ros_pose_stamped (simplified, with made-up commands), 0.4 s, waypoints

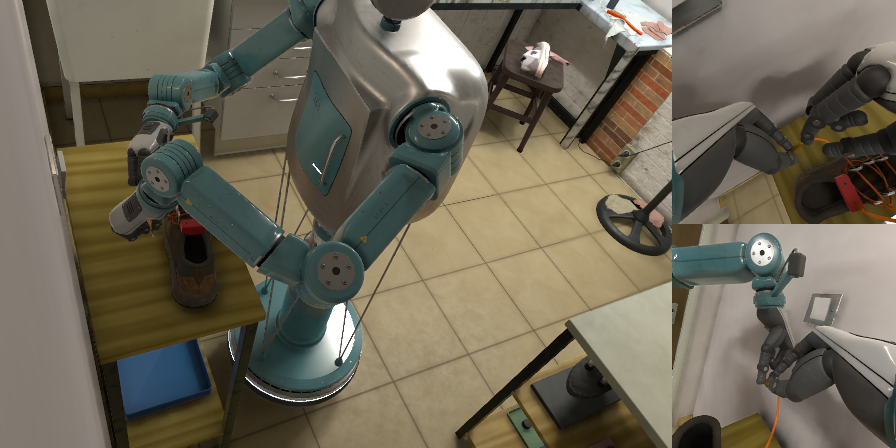R 485 87 257, 7 68 -73, 69 50 53, 6, tips 15 31 124, 16 61 125, 6 43 75. L 501 132 222, -37 -28 -88, -92 -3 40, 0, tips 15 -37 124, 16 -56 126, 6 -44 67. Base. Camera 604 781 1010, -42 -54 -73, -89 38 23
right_pose: {position: {x: 0.4853, y: 0.0869, z: 0.2566}, orientation: {x: -0.355, y: -0.858, z: -0.354, w: 0.109}}
right_gripper: {position: 0.0058}
right_thumb: {thumb_x: 0.0150, thumb_y: 0.0315, thumb_z: 0.1242}
right_index: {index_x: 0.0157, index_y: 0.0614, index_z: 0.1254}
right_middle: {middle_x: 0.0062, middle_y: 0.0432, middle_z: 0.0745}
left_pose: {position: {x: 0.5005, y: 0.1316, z: 0.2219}, orientation: {x: 0.716, y: -0.655, z: -0.042, w: 0.237}}
left_gripper: {position: 0.0000}
left_thumb: {thumb_x: 0.0150, thumb_y: -0.0369, thumb_z: 0.1241}
left_index: {index_x: 0.0164, index_y: -0.0559, index_z: 0.1256}
left_middle: {middle_x: 0.0064, middle_y: -0.0439, middle_z: 0.0668}
base: {forward: 0.0000, left: 0.0000, turn_left: 0.000}

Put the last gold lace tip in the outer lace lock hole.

right_pose: {position: {x: 0.4926, y: 0.0925, z: 0.2674}, orientation: {x: -0.362, y: -0.849, z: -0.366, w: 0.121}}
right_gripper: {position: 0.0065}
right_thumb: {thumb_x: 0.0152, thumb_y: 0.0316, thumb_z: 0.1244}
right_index: {index_x: 0.0156, index_y: 0.0613, index_z: 0.1254}
right_middle: {middle_x: 0.0061, middle_y: 0.0431, middle_z: 0.0745}
left_pose: {position: {x: 0.4985, y: 0.1340, z: 0.2321}, orientation: {x: 0.776, y: -0.576, z: -0.011, w: 0.258}}
left_gripper: {position: 0.0004}
left_thumb: {thumb_x: 0.0156, thumb_y: -0.0408, thumb_z: 0.1229}
left_index: {index_x: 0.0171, index_y: -0.0514, index_z: 0.1240}
left_middle: {middle_x: 0.0063, middle_y: -0.0438, middle_z: 0.0674}
base: {forward: -0.0001, left: 0.0001, turn_left: 0.000}
